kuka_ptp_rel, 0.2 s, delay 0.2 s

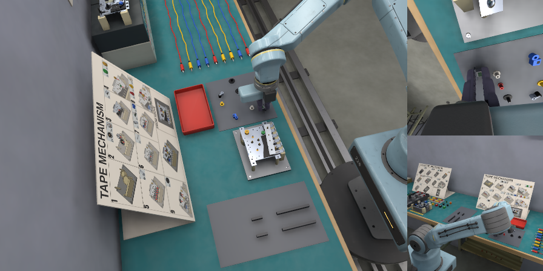R joints -94 -60 -103 116 -82 76 -93, 416 -250 22, 0 11 -99, 100 1 0, 11. Torso joints 380. Camera 622 276 791, 0 -52 -85, -97 19 -12

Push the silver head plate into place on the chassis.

PTP_REL {A1 0.28, A2 0.17, A3 0.20, A4 0.19, A5 0.14, A6 0.06, A7 -0.10}
GRIP(25.7)
